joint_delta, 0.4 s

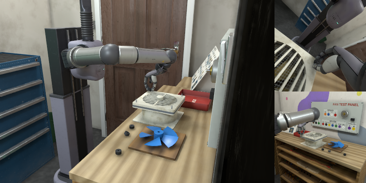R joints 102 21 76 77 -43 -97 -113, 434 -4 110, 0 0 -100, -97 23 0, 15, tips 13 26 104, 20 53 105, 5 54 105, -9 36 46. Torso joints 696. Base. Camera 803 -1007 463, -38 86 -33, 91 41 0

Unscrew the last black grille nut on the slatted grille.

R497475503483480458443485t500512496i499494498m500494498r500500500 B500500500
